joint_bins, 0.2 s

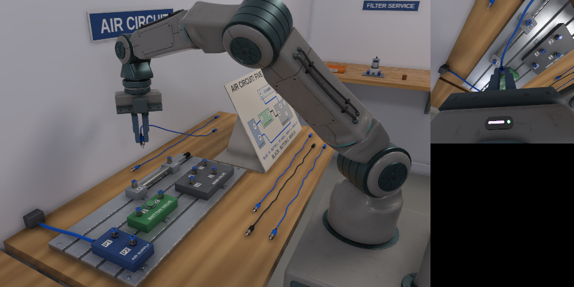R joints -45 41 -57 83 37 77 28, 605 106 174, -3 5 -100, -69 -72 -1, 10. Torso joints 485. Base. Camera 49 715 516, 44 -80 -41, -88 -48 0

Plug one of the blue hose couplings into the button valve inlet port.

106 119 123 144 115 107 120 0 128 128 128 128
